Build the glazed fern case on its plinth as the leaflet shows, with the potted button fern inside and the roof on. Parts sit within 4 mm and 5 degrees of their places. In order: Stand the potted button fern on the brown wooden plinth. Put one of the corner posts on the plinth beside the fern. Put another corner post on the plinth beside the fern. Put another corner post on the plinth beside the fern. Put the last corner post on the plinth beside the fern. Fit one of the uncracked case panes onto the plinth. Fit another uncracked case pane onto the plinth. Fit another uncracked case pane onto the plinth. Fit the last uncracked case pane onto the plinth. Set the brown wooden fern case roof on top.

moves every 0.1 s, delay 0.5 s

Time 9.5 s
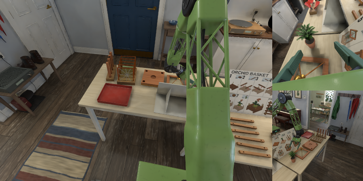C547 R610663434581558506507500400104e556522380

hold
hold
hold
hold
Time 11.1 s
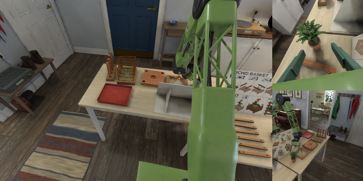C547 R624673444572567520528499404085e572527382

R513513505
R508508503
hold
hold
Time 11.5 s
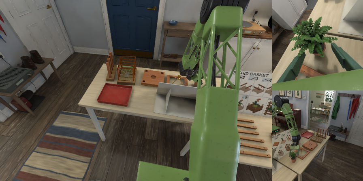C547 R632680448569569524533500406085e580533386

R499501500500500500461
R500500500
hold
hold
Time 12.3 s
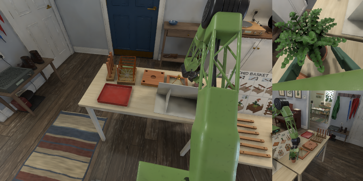C547 R637685450569569524533500406069e583536387

R499486501
R499471503
R499458509501500500500
R498454516502499499500
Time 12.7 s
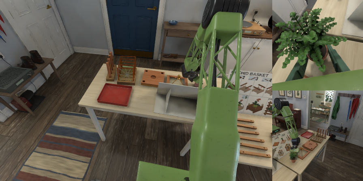C547 R637685450569568524533500406057e583536388

R497452520503499499500
R497454520504499499500
R499465517503499499500
R499475512502499499500
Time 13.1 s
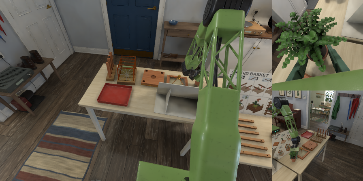C547 R637677451569569524533500406056e581529383

R500486506
R500495502
hold
hold
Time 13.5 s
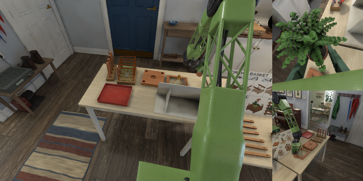C547 R636657459569567528534504406056e578520375

B500499501
B500497508
B500493521
B500487536
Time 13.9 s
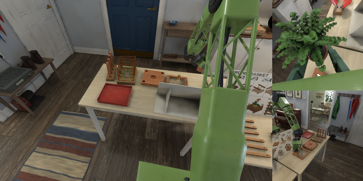C547 R636652461569566529535505406056e577518374

B499482549
B498479560
B498477568
B497475572
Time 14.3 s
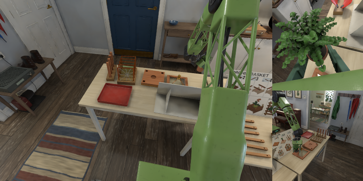C547 R636652461569566529535505406056e576518374

B495474572
B494476570
B493479564
B493483555
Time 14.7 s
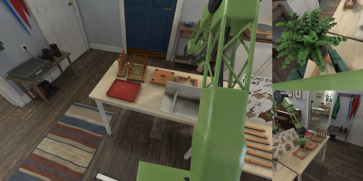C547 R636652461569566529535505406056e575518375

B494486543
B496491530
B498496515
hold
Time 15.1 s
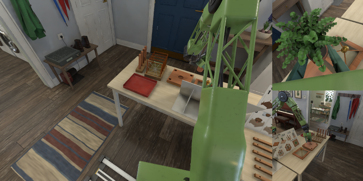C547 R636652461569566529535505406056e575519374

hold
hold
hold
R500509500499500500500
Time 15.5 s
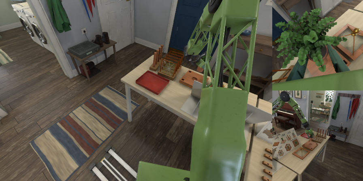C547 R636652461569566529535505406056e577519374

R501520499498500500500
R502528499497500501500
R502528499497500501500
R501523499497500501500
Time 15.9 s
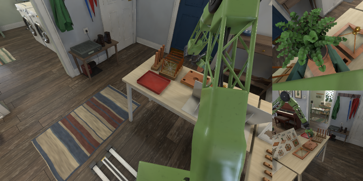C547 R636652461569566529535505406056e577518374

R500518499
R500508499
hold
R500500500
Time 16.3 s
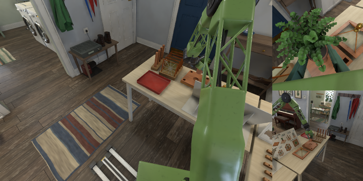C547 R636661461569567527535502406056e579525379

hold
R500502500
R498511499
R496521499
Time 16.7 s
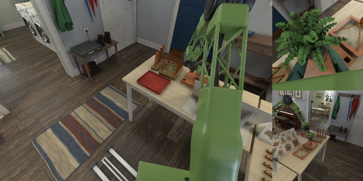C547 R636667460568568526535500406056e580528382

R496521499
R498515499
R499513499
R500513501
R499510500
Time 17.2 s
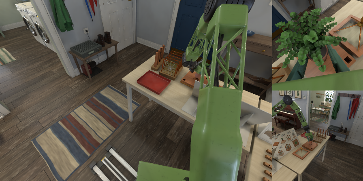C547 R636671460568569526535500406056e580531384

hold
hold
R501501500503501498500
R502493500505500494500
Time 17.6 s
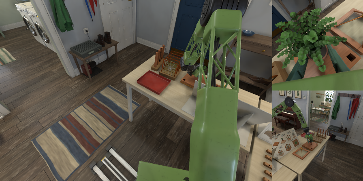C547 R635677460569568525535500406057e580534387

R503489500506500493500
R502488500505500493500
R500493501503500495500
hold
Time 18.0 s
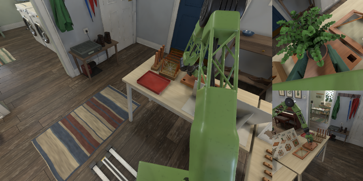C547 R635677461570567526535499406057e579535388

hold
hold
R499506500
R498512500
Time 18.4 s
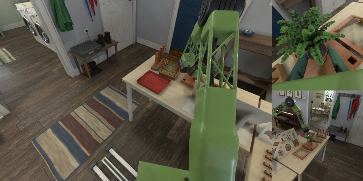C547 R636673460576558530535503406057e578535388

R499515500
R500512500
R500507500
hold
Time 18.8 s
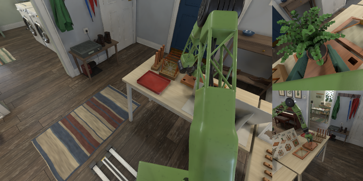C547 R636674460576557531535503406057e578536388

hold
hold
R500501500500500501527
hold
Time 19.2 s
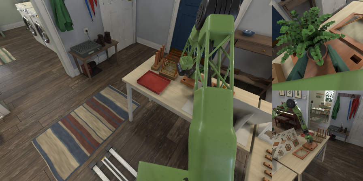C547 R636679460577557531535503406057e578539391

hold
hold
hold
hold
R494495497
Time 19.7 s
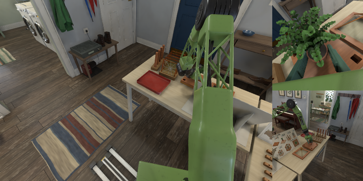C547 R636679460576557531535503406069e578539391

R483487493
R472479489
R464474485
R461469486
R461465490
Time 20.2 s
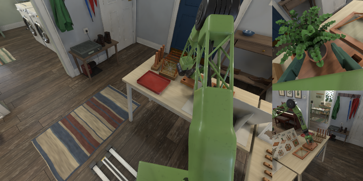C547 R636679460576557531535503406084e577538390

R466464501499497500500
R473461514499493501500
R477463526498490502500
R476468536498488502500
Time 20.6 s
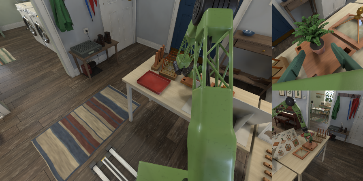C547 R623669455576557531535504407084e566528384

R474475542498487502496
R473480544498487502500
R472484546499488502487
R470488548499488501500
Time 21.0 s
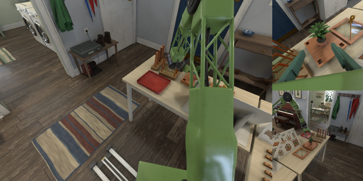C547 R609653458573558536542503409084e558516375

R470492548499489501490
R470494548499489502500
R470495548498488502492
R470495548498488501500
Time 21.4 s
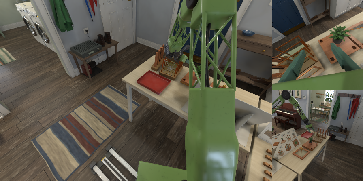C547 R598642476564561546558501418078e554515373

R470496548499488501494
R470496548499489501500
R471496547499490501494
R471496547499491501500
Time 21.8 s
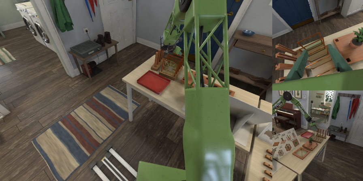C547 R585639496555564554570501429060e550520378

R475496540499493501497
R481497531500495500500
R489499519500497500500
R496500508
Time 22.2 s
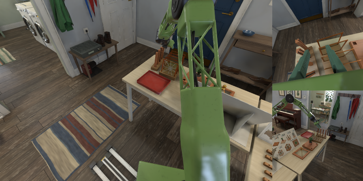C547 R572636517544566560581500441047e546529386

R499500502
hold
hold
hold
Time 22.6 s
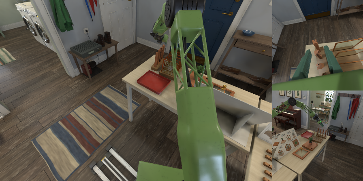C547 R563635532538567563586499448041e543537391

hold
R501500500
hold
hold
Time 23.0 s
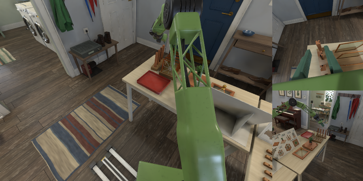C547 R562635533538567563586500449041e543537392

hold
R501514502
R503529505
R504538507
R504535506
R503530505501500500500
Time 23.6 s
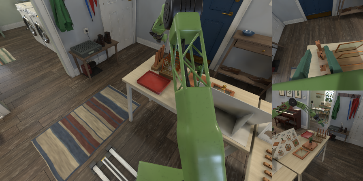C547 R562635533538567563586500449041e543537392

R502524505
R501512502
R501503501
hold
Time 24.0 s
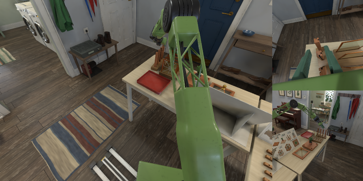C547 R563646536538567563586500449041e544545397

R500501500500500501460
hold
hold
hold
